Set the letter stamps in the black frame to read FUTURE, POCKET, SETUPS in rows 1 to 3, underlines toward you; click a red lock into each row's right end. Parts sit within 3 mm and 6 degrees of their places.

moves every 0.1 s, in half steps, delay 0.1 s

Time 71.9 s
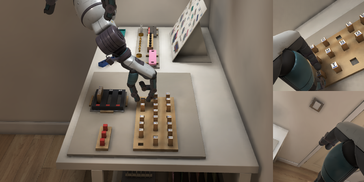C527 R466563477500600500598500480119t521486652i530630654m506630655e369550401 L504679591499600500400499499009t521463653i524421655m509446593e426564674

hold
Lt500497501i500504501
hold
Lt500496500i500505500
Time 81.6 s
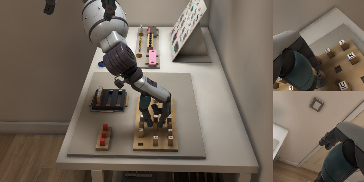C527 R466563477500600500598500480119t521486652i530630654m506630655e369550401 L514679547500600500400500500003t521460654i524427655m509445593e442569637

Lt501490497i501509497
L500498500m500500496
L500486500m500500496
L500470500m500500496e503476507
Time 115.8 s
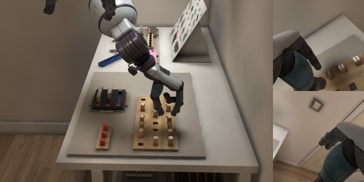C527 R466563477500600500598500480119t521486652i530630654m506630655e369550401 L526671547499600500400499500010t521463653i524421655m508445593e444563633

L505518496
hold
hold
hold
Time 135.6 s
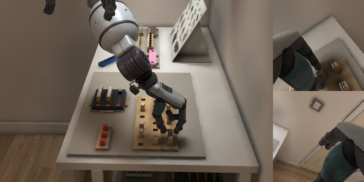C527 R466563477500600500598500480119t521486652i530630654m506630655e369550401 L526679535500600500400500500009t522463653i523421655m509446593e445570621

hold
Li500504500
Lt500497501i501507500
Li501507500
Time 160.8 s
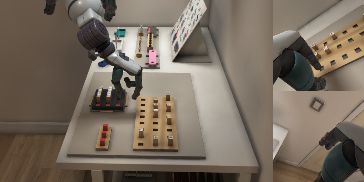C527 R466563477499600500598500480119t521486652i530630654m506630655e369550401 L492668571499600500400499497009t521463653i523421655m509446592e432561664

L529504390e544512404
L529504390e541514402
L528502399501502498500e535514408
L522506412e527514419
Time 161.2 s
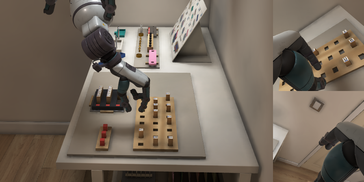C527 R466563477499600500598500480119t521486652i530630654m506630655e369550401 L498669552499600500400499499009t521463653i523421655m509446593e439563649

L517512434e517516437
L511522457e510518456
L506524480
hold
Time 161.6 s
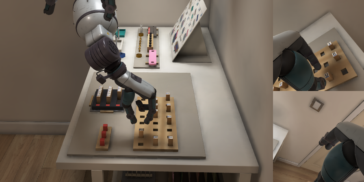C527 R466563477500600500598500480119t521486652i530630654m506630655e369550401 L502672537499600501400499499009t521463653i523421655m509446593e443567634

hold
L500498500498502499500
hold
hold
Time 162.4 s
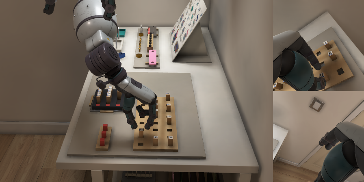C527 R466563477500600500598500480119t521486652i530630654m506630655e369550401 L502676536500600500400500500009t521463653i523421655m509446593e443569634

L501512498
L500506500
hold
Lt500499500i500502500
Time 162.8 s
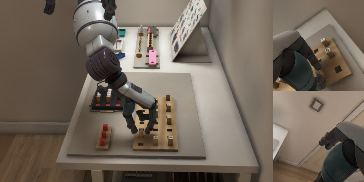C527 R466563477500600500598500480119t521486652i530630654m506630655e369550401 L502679536500600500400500500009t521463653i523421655m509446593e443571633

Lt500496500i500505500
Li500505500
Lt500496500i501506500
Lt500496500i501506500
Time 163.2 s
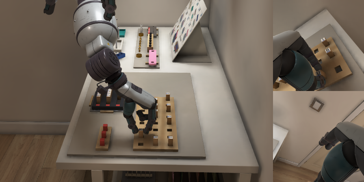C527 R466563477500600500598500480119t521486652i530630654m506630655e369550401 L502679536500600500400500500003t521460653i524426655m509446593e443571633

Lt500501500i500502499
Lt500497499i500504498m500500499
Lt501493498i501507497m500500496
L500498500t501490497i501508497
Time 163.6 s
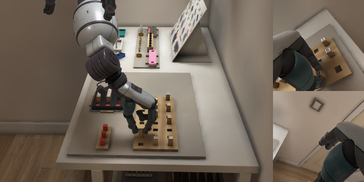C527 R466563477500600500598500480119t521486652i530630654m506630655e369550401 L502679536500600500400500500003t521460653i524428655m509446592e443571633

L500486500i501508498m500500496e503486499
L500468500m500500496e502476504
L499446504t501492498m500500496e500464514
L495434516m500500496e497460529
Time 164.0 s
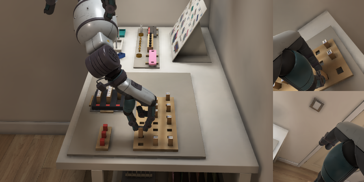C527 R466563477500600500598500480119t521486652i530630654m506630655e369550401 L502675536500600500400500500001t521458652i524427655m509446586e443569634

L485448545i501509497m500500496e489466553
L478472577502498501500e479476575
L472490601m500500496e471484591
L469496609500496500500e464488598
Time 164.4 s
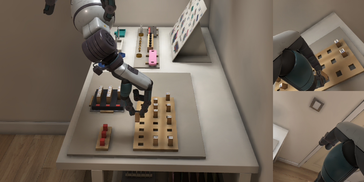C527 R466563477500600500598500480119t521486652i530630654m506630655e369550401 L498666549501600501400501500001t521458653i524428655m509446581e439561648

L466502614499496502500e458492599
L467502612499494502500m500499499e453490596
L467502612e448490593
L466502609502496501500e443492590
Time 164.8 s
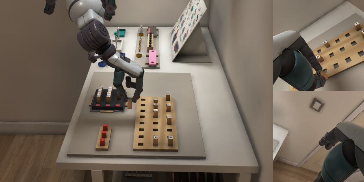C527 R466563477500600500598500480119t521486652i530630654m506630655e369551401 L491666569500600500400500496001t521458653i524428655m509445579e433560664

L467500612502496501500e439492589
L466502609502496501500e434492586
L468514599e439498575
L474522579e450500558
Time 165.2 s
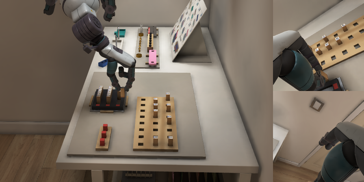C527 R466563477500600500598500480119t521486652i530630654m506630655e369550401 L484667594501600500400501494002t521458653i524428655m509445579e417558686

L481534550
L490536522
L497524505
hold
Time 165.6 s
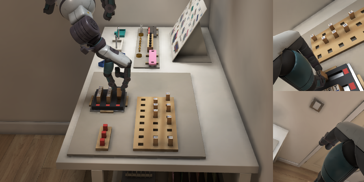C527 R466563477500600500598500480119t521486652i530630654m506630655e369550401 L481673601500600501400500494002t521458653i524428655m509445579e413561690

hold
hold
hold
hold
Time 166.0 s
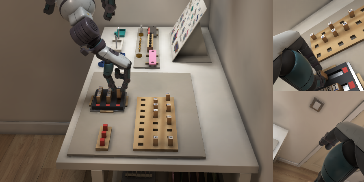C527 R466563477500600500598500480119t521486652i530630654m506630655e369550401 L481673601500600501400500494002t521458653i524428655m509445579e413561690

hold
L503504499
L502506501
L500510500
L499510502
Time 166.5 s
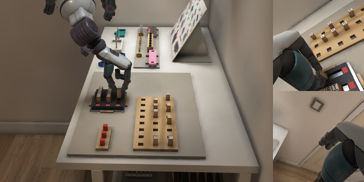C527 R466563477500600500598500480119t521486652i530630654m506630655e369550401 L481674601500600501400500494002t521458653i524428655m509445579e413562689

L499512502
L501514503
L499514504
L501512506
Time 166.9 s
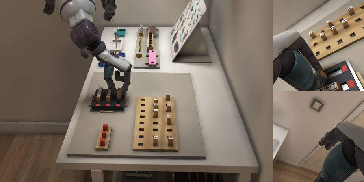C527 R466563477500600500598500480119t521486652i530630654m506630655e369550401 L481677601500600501400500494002t521458653i524428655m509445579e414563689

L501506506
hold
L499500502
hold
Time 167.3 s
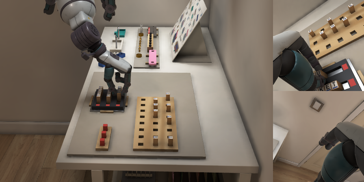C527 R466563477500600500598500480119t521486652i530630654m506630655e369550401 L481678602500600501400500494002t521458653i524428655m509445579e413563689

hold
Lt501496499i501504499
Lt500501500i500501500
Li500499500
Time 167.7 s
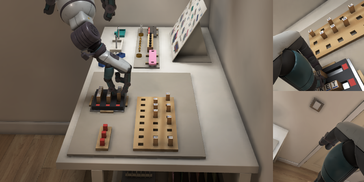C527 R466563477500600500598500480119t521486652i530630654m506630655e369550401 L481678602500600501400500494002t521459653i524428655m509445579e413563689

hold
Lt500501500i500499500
Li500499500
Lt500504500i499496500
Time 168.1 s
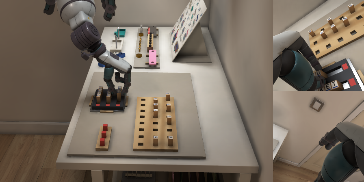C527 R466563477500600500598500480119t521486652i530630654m506630655e369550401 L481678602500600501400500494005t521460653i524426655m509445579e413563689

Lt500504500
Lt500504500i499498500
L500500500t500504500
Lt500504501
L503500499t500505501
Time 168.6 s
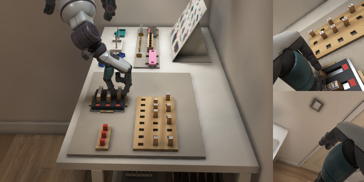C527 R466563477500600500598500480119t521486652i530630654m506630655e369550401 L481678602500600501400500494008t521462652i523423655m509445579e413563689

L503500499
L504500501
L503490499
L502470501e496482507
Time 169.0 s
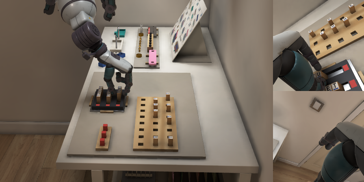C527 R466563477500600500598500480119t521486652i530630654m506630655e369551401 L482677602500600501400500494011t521465653i523423655m509445579e413563689

L504454491e499474504
L512448472t500498500i500498500m500500502e511474491
L521462447t500497500m500501509e531486468
L533480421500502500500m500501506e550496442
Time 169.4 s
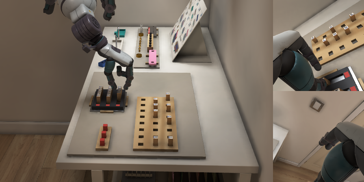C527 R466563477500600500598500480119t521486652i530630654m506630655e369550401 L484668597500600500400500494011t521465653i523421655m509445582e415559687

L539498404m500503506e564504425
L542504396500502500500m500502505e566508414
L543502394500502500500e562510409
L543500394e556508408
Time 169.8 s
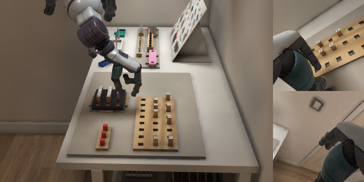C527 R466563477499600500598501480119t521486652i530630654m506630655e369550401 L492668577500600500400500495009t521463653i523421655m509448590e428560671

L541500395500504500500m500499502e553510405
L539504394e546512405
L542502393499504497500m500499502e541512405
L543500392499504497500m500499501e536510402
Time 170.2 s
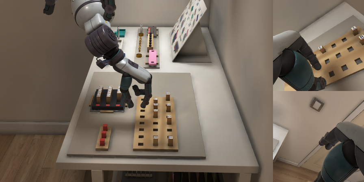C527 R466563477499600500598500480119t521486652i530630654m506630655e369551401 L500669558499600501400499497009t521463653i523421655m509447592e436562656

L541504395m500499501e533514402
L541504395e529516402
L539502404498502499500e523514407
L533504417e513514418
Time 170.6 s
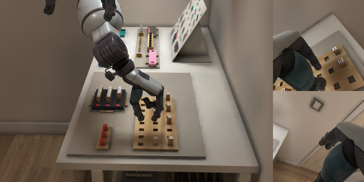C527 R466563477499600500598501480119t521486652i530630654m506630655e369551401 L509669534499600500400499499010t521463653i523421655m509446593e444565631

L525512437499502497500e507516435
L514524461
L507528483
L504514493
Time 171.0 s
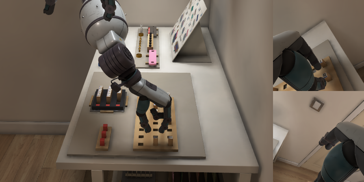C527 R466563477499600500598501480119t521486652i530630654m506630655e369550401 L513673525500600501400500500010t521463653i523421655m509446593e445567621

hold
hold
hold
L499514502
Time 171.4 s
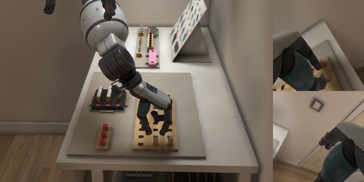C527 R466563477500600500598500480119t521486652i530630654m506630655e369550401 L513673525500600500400500500010t521463653i523421655m509446593e445569620

L499528502
L499534502
L502524501
L500512500
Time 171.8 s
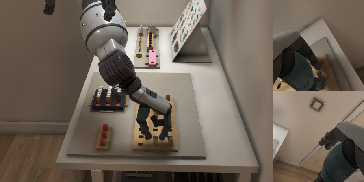C527 R466563477500600500598500480119t521486652i530630654m506630655e369550401 L513679525500600500400500500010t521463653i523421655m509446593e445572619

hold
hold
Lt500499500i500503500
Lt500496500i500506500
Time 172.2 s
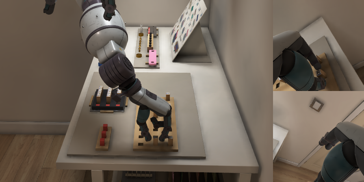C527 R466563477500600500598500480119t521486652i530630654m506630655e369550401 L513679525500600500400500500009t521463653i523421655m509446593e445573619

Lt500496500
Lt500496500i501506500
Lt500496500i501506500
Lt500499500i500503499
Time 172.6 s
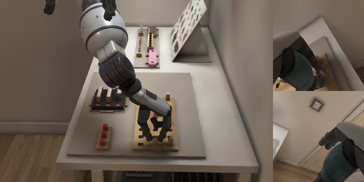C527 R466563477500600500598500480119t521486652i530630654m506630655e369550401 L513679525500600500400500500003t521460653i524427656m509446593e445573619

Lt501496499i501505498m500500499
Lt501492498i502508497m500501496
L500498500t501491497i502509497
L500486500t500490497i501510497m500500496e504486501
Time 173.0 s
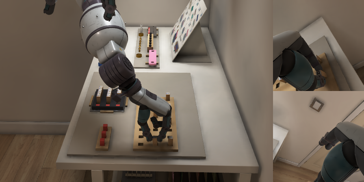C527 R466563477500600500598500480119t521486652i530630654m506630655e369550401 L513679525500600500400500500001t522459653i525428655m509447589e445573619

L500470500m500500496e504476505
L498448506t501491498m500500496e503464517
L495434516m500500496e502458530
L483446544e495462554
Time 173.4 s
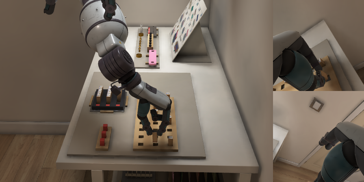C527 R466563477500600500598500480119t521486652i530630654m506630655e369550401 L513672526501600500400501500001t521459653i524428655m509447585e445569621

L468472570m500500496e489474574
L462490594501498503500e482482593
L456498603501496503500e477488600
L456502607m500499498e471490603
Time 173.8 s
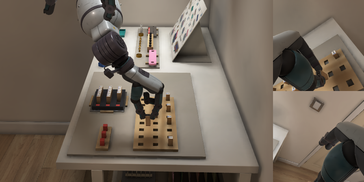C527 R466563477500600500598501480119t521486652i530630654m506630655e369550401 L506666540500600500400500499001t521459653i524428655m509446581e443563635

L454500606500496500500e464488601
L453500608500496500500e461488599
L453502608501494503500m500499499e456490596
L453506608501496503500e452494595
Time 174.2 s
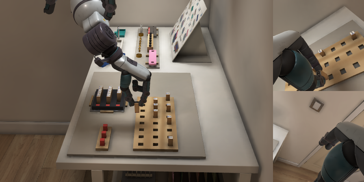C527 R466563477500600500598500480119t521486652i530630654m506630655e369550401 L497666561501600500400501497001t521459653i524428655m509445579e437560655

L457498606500496500500e446490593
L454502606e442492591
L455504604501498503500e437494588
L460510593501498503500e440498576
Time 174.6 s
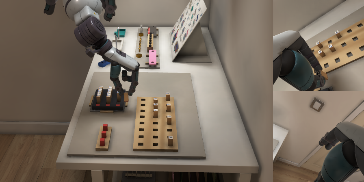C527 R466563477500600500598500480119t521486652i530630654m506630655e369550401 L487667583501600500400501494002t521459653i524428655m509445579e426559675

L465520578e450502558
L474534547e472512532
L486536522e491516511
L495526504
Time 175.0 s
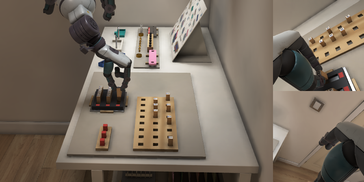C527 R466563477500600500598500480119t521486652i530630654m506630655e369550401 L481671596500600500400500493002t521459653i524428655m509445579e415560687

hold
Lt503491497
hold
hold
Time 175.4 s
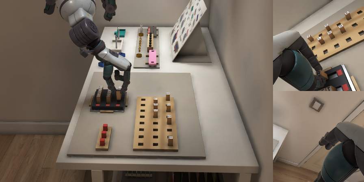C527 R466563477500600500598500480119t521486652i530630654m506630655e369550401 L481673597500600500400500493002t522459653i524428655m509445579e416561687

L500500500500502500500
L502502501
L502504501500502500500
L500508500
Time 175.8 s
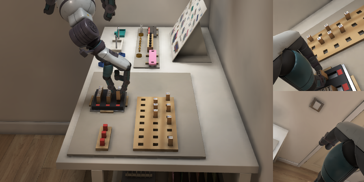C527 R466563477500600500598500480119t521486652i530630654m506630655e369550401 L481673597500600500400500494002t522459653i524428655m509445579e415561687

L500510500
L499510502
L501512503
L499514504
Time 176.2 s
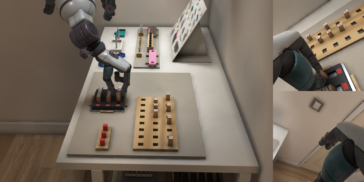C527 R466563477500600500598500480119t521486652i530630654m506630655e369550401 L481675597500600500400500495002t522458653i524428655m509445579e416562687

L499514504
L499510504
L499508504
hold
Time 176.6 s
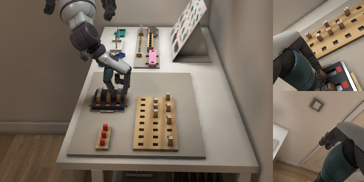C527 R466563477500600500598500480119t521486652i530630654m506630655e369550401 L481678598500600500400500495002t522458653i524428655m509445579e415563687

hold
hold
Lt501496499i501505499
Lt500501500i500501500
Li500499500
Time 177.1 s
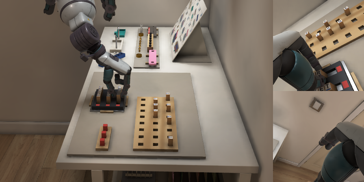C527 R466563477500600500598500480119t521486652i530630654m506630655e369550401 L481678598500600500400500495002t522458653i524427655m509445579e415563687

Lt500501500
L502500501t500501500
L502500501i500499500
Lt500505500i499496499
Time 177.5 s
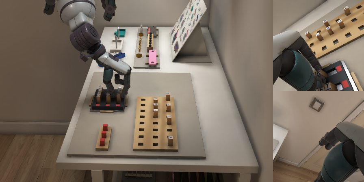C527 R466563477500600500598500480119t521486652i530630654m506630655e369550401 L481678598500600500400500495004t522460653i524426655m509445579e415563687

Lt500505500
Lt500505500
Lt500505500i500499500
Lt500505501
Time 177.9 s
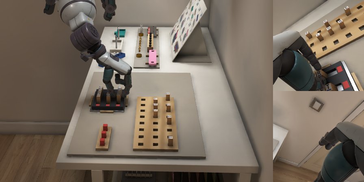C527 R466563477500600500598500480119t521486652i530630654m506630655e369550401 L481678598500600500400500495008t522462652i523422655m509445579e415563687

L500500500t500506501
L503500499
L503500499
L502490501t500505501
L500470500e497480505
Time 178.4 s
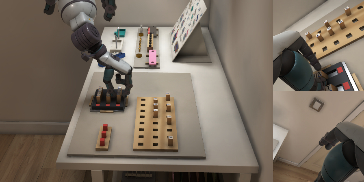C527 R466563477500600500598500480119t521486652i530630654m506630655e369551401 L482678598500600500400500495011t522464652i524422655m509445579e415563687

L507454493t500503501
L523446479t500499500m500500502
L543462461t500496500i500498500
L565482442502502501500m500501508e550490442
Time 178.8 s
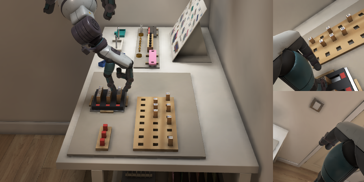C527 R466563477500600500598500480119t521486652i530630654m506630655e369550401 L484669596500600500400500495013t522467653i524422655m509445580e417559685

L576498428t499497500i500499500m500501505e562496424
L584504424500504500500m500503506e562502417
L583504421m500502505e556506415
L585502422499504497500e551508412
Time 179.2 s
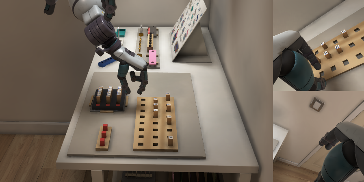C527 R466563477499600500598501480119t521486652i530630654m506630655e369551401 L498668584499600501400499496010t522464653i524420655m509446586e427559673

L582500423499504497500m500500503e547508411
L581504424m500499502e543512409
L577506426500502500500e537514414
L569506435501502498500m499499501e530516422
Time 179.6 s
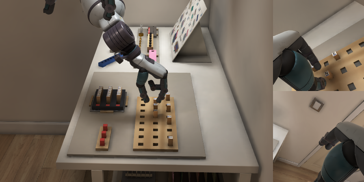C527 R466563477500600500598500480119t521486652i530630654m506630655e369550401 L517669566499600500400499499009t521463653i524420655m509447591e439561651

L551516452499502497500m499499501e521518439
L531524470m500499501
L515524488m500499501
hold
